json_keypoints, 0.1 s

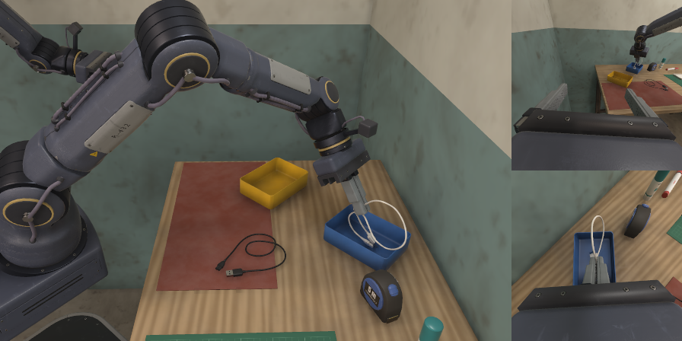R 479 -583 88, -3 -57 -82, -100 3 1, 1. L 446 52 207, 54 -82 -19, -84 -54 -5, 110. Camera -142 -826 577, 65 53 -54, 63 -77 1
{"right": {"points": [482.9, -514.8, 186.6, 490.1, -583.3, 87.8, 468.6, -582.5, 88.1]}, "left": {"points": [380.8, 150.7, 229.9, 391.4, 17.1, 203.9, 500.3, 87.7, 210.2]}}

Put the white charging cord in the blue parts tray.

{"right": {"points": [487.5, -505.5, 172.3, 490.6, -568.7, 69.8, 470.7, -568.0, 70.8]}, "left": {"points": [380.9, 150.6, 229.8, 391.4, 17.0, 203.9, 500.4, 87.7, 210.2]}}
